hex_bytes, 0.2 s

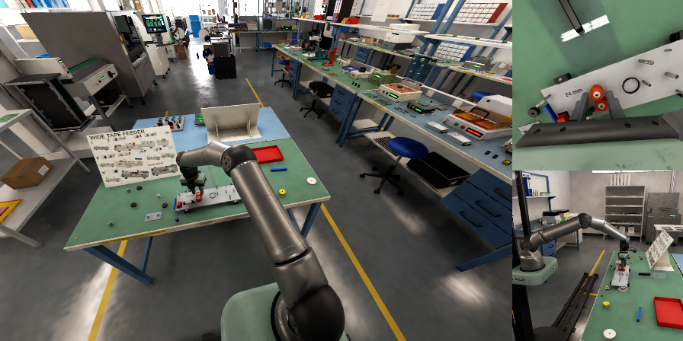R -306 704 566, 0 100 1, 100 0 -4, 33. Base. Camera 1565, 0 70 72, 100 0 0

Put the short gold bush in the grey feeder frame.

72A8B47A47F798B86FB2B800800800
